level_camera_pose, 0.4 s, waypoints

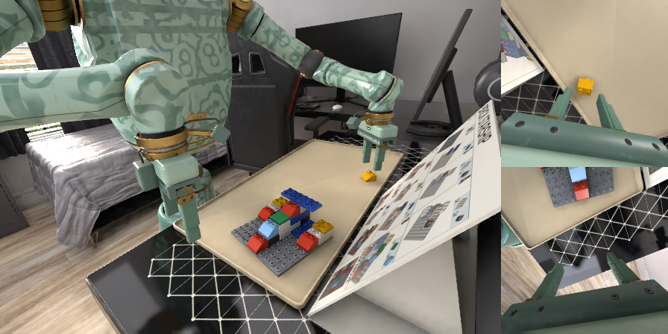R -132 236 326, -1 100 1, 60 1 -80, 80. L 337 311 654, 0 100 0, -12 0 99, 47. Base. Camera 372, -3 42 91, 100 7 0
R467559331499600501560501420080 L584578414500600500488500599047 B500500500

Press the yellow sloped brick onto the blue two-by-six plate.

L584586414500600500489500599047
